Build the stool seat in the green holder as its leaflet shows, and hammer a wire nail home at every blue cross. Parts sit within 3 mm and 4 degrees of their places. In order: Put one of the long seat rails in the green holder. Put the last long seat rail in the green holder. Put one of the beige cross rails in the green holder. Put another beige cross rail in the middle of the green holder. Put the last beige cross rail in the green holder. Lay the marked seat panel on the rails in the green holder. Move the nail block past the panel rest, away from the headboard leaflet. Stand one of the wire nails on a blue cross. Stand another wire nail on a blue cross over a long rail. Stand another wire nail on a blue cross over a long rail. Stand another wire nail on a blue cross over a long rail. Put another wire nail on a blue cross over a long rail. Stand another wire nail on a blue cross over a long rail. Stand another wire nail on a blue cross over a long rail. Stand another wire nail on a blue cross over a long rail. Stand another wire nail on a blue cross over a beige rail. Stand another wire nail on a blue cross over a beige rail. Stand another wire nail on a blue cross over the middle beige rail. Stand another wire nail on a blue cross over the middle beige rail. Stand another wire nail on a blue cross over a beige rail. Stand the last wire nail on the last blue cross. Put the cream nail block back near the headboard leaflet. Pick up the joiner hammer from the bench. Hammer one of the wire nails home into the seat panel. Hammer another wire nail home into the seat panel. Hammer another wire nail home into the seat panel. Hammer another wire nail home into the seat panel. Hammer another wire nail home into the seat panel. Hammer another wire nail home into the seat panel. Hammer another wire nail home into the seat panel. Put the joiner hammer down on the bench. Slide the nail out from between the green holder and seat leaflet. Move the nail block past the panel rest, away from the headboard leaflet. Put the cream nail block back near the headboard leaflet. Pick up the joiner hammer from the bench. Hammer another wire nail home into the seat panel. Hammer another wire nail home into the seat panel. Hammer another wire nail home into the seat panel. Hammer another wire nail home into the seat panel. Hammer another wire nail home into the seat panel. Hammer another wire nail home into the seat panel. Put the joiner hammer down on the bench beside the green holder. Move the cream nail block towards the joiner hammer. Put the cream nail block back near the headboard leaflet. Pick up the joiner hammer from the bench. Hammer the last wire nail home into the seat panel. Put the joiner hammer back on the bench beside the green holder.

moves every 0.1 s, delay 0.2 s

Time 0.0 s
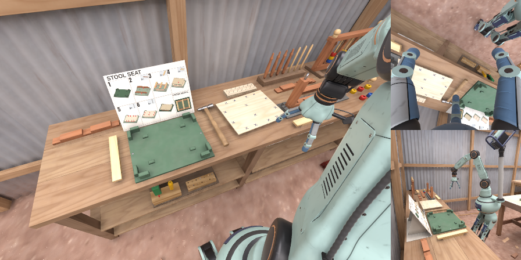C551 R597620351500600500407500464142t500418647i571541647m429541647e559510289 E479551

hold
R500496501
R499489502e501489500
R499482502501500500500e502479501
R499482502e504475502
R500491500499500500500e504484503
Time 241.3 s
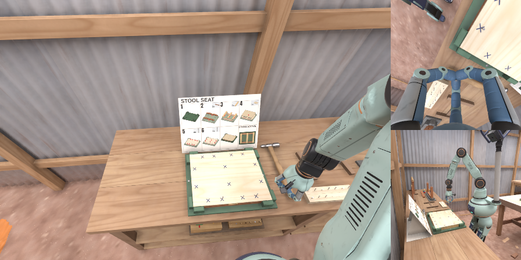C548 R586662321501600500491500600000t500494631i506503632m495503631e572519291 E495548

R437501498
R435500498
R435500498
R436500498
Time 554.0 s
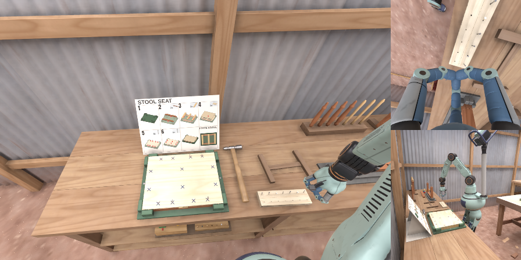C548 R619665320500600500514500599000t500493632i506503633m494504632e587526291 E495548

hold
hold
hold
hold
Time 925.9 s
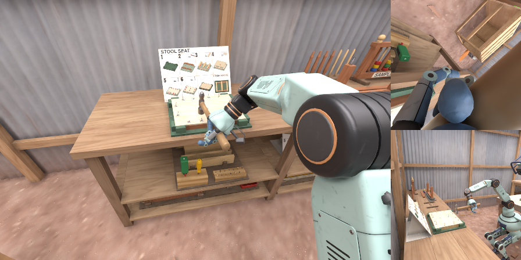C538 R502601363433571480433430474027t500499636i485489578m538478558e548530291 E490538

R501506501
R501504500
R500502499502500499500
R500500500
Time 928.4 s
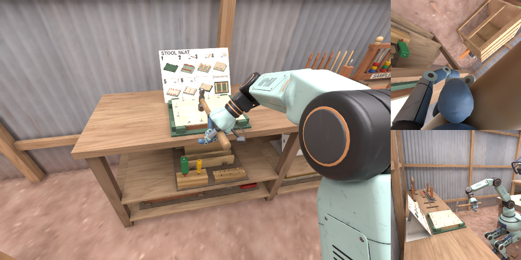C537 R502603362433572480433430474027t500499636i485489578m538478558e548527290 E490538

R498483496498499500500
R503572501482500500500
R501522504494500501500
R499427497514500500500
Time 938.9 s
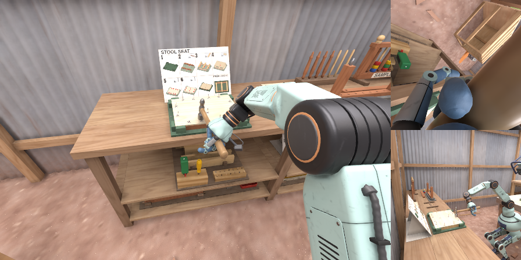C538 R502609363433571479433430476026t500499636i485490578m538478560e548534295 E490538

R502572501482500499500
R500521504494500500500
R499428497514500500500
R499484496499499500500
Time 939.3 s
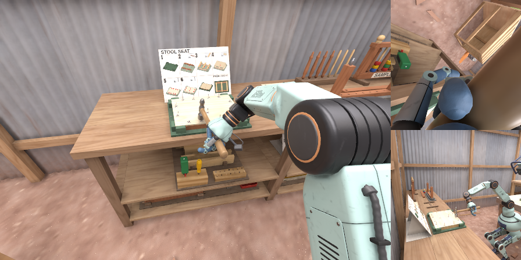C538 R502609363433571479433430476026t500499636i485490578m538478560e548533295 E490538

R503572502483500500500
R500522504494500501500
R499427496514500500500
R498484496498500500500
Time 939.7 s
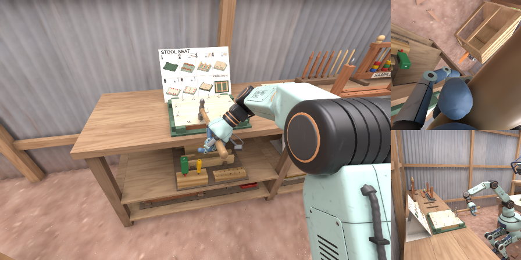C538 R502609363433571479433430475026t500499636i485490578m538478560e548534295 E490538

R502571502483500499500
R500521504494500500500
R499427497514500500500
R499482496499499500500
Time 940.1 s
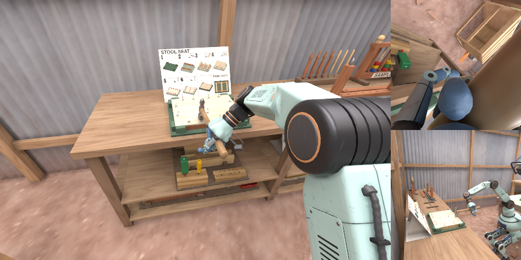C538 R502609363433571479433430475026t500499636i485490578m538478560e548533295 E490538

R502571501483500499500
R500521504494500500500
R499428497514500501500
R498483496499500500500i530525442
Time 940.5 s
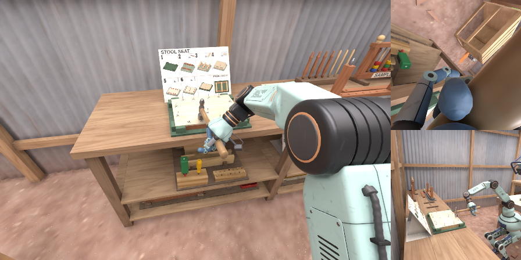C538 R502609363433572479433430476026t500499636i485490578m538478560e548533295 E490538

R503572501483500499500
R500522504494500500500
R499428498514500501500
R499483496498499500500
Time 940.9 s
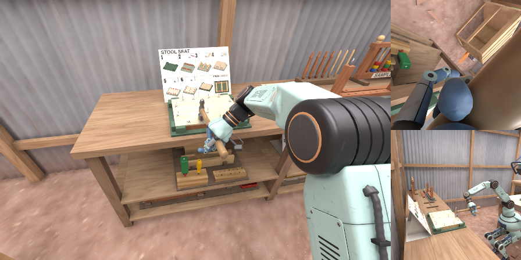C538 R502609363433571479433430476026t500499636i485490578m538478560e548533294 E490538

R503572501482500499500
R500520504495500500500
R499428496514500500500
R498483496498500500500
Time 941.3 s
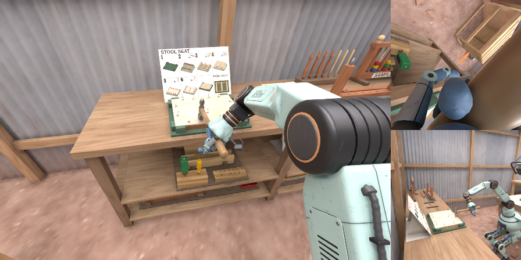C538 R502609363433571479433430476026t500499636i485490578m538478560e548534295 E490538

R502571502483500500500
R500521504495500501500
R499427497514500500500
R498482496498499500500m441527462
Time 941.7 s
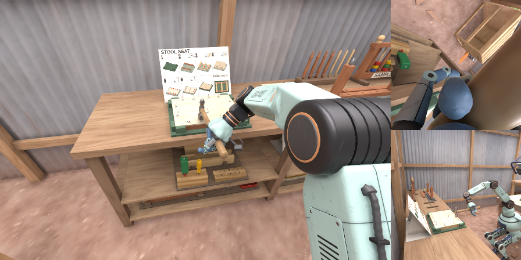C538 R502609363433571479433430476026t500499636i485490578m538478560e548534295 E490538

R503572501483500499500
R501523504494500500500
R499428497514500500500
R498483496499500500500
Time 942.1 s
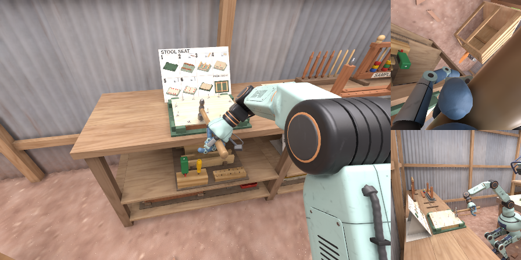C538 R502609363433571479433430475026t500499636i485490578m538478560e548533295 E490538

R502573502483500499500
R501535506491500500500
R499445500510500500500i530524443
hold
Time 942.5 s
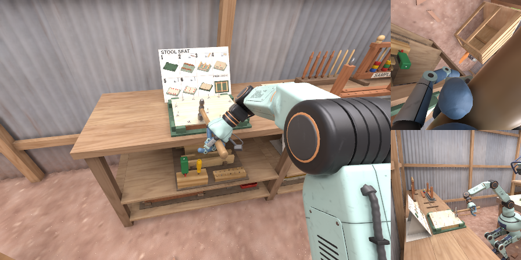C538 R502610363434572478433430475026t500499636i485490578m539477560e548534295 E490538

R500495501498500500500
R501522503494500500500
R501520501496500500500
R501513500498500500500
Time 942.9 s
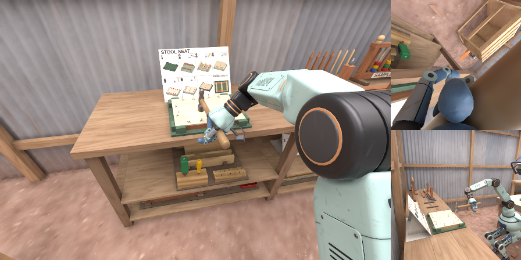C538 R502598363434572481433431474026t500499636i485490578m538478558e548529290 E490538

R501509500
R501505500501500500500m441528461
R501504500
hold
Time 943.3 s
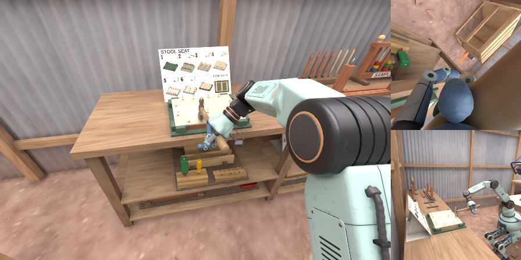C538 R502604363433571476433429478026t500499636i485490578m538478558e548533295 E490538

hold
R500500500
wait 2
R499458498510500500500
R498434495515500501500
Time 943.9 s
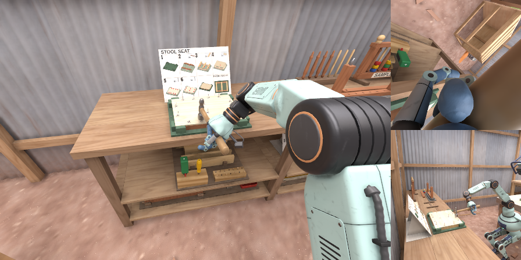C538 R502605363433571477433429477026t500499636i485490578m538478558e548533295 E490538

R501507496500500500500i530524442
R503585502484500499500
R500523504496500500500
R499428496515500500500
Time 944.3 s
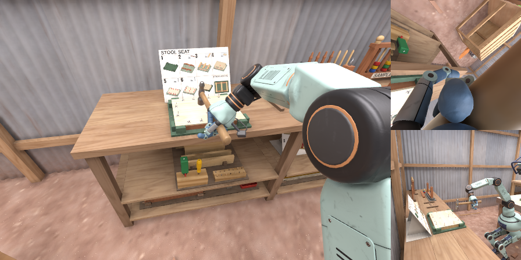C537 R502596363433572482433431472026t500499636i485490578m538478558e548528292 E490538

R498484496499499500500
R502572502482500499500
R500523505494500500500
R499428497514500500500
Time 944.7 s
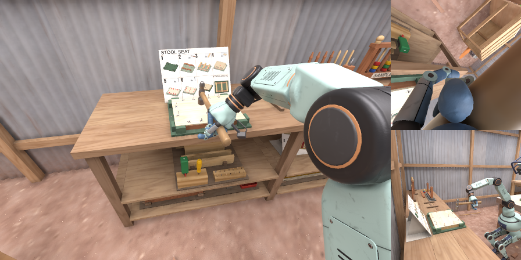C537 R502596363433573484433432470026t500499636i485490578m538478558e548528291 E490538

R498483495498500500500
R502572501482500500500
R500522505494500501500
R499428497514500500500
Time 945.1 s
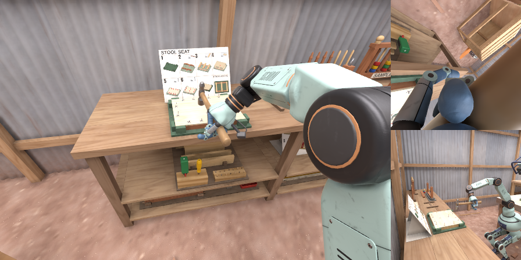C537 R502596363433573484433432471026t500499636i485490578m538478558e548528291 E490538

R499484495499500500500
R503573501483500499500
R500521505494500500500
R498427497514500500500
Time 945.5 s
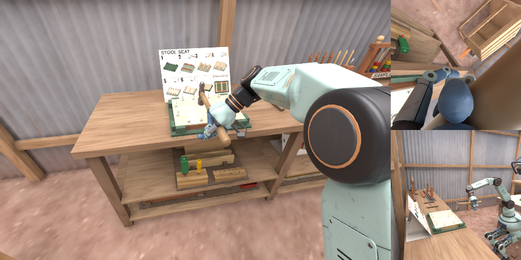C537 R502596363433573484433432471026t500499636i485490578m538478558e548528291 E490538

R498484496498499500500
R503572501482500499500
R501522505494500500500
R499427497514500501500
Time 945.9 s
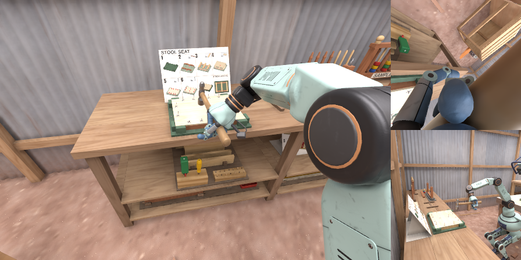C537 R502596363433573484433432471026t500499636i485490578m538478558e548528291 E490538

R498484496499500501500
R503572502483500499500i530524442
R500521504494500500500
R498427497514500500500
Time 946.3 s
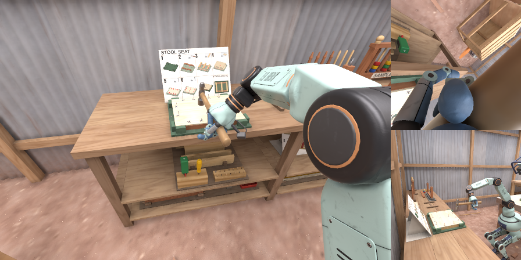C537 R502596363433572484433432471026t500499636i485490578m538478558e548528291 E490538

R498484495499499500500
R503572501483500499500
R501522505494500500500
R499427498514500500500
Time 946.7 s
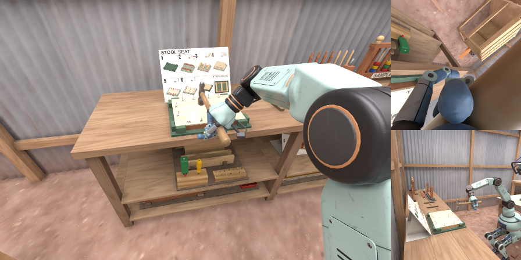C537 R502596363433573484433432470026t500499636i485490578m538478558e548528291 E490538

R498482496498500500500
R502572501482500500500
R500521504495500501500
R499428496514500500500
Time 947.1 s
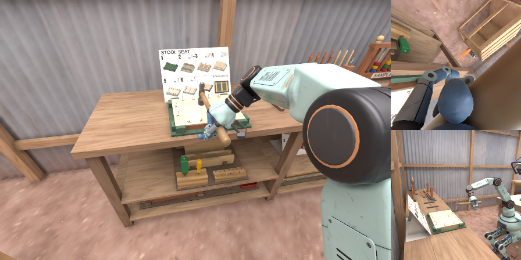C537 R502596363433573483433432471026t500499636i485490578m538478558e548528292 E490538

R499483496498499500500
R503573502482500499500
R500521505494500500500
R499428496514500500500
